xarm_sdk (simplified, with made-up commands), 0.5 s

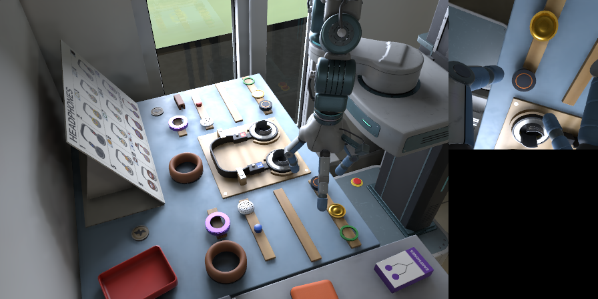R 335 157 57, 0 -1 -100, 90 -43 0, 83, tips 0 -47 158, 124 0 138, 0 55 158, -124 0 138. Camera 716 716 768, -19 -69 -70, -95 31 -5
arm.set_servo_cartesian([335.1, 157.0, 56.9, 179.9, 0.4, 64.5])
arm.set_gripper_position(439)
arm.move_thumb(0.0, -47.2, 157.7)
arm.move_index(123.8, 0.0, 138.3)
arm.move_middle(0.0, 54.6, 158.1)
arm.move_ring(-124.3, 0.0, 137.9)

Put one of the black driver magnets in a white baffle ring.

arm.set_servo_cartesian([333.2, 162.9, 48.7, 180.0, 0.2, 63.9])
arm.set_gripper_position(289)
arm.move_thumb(0.0, -32.1, 156.7)
arm.move_index(122.8, 0.0, 139.3)
arm.move_middle(0.0, 37.0, 156.2)
arm.move_ring(-123.3, 0.0, 138.9)
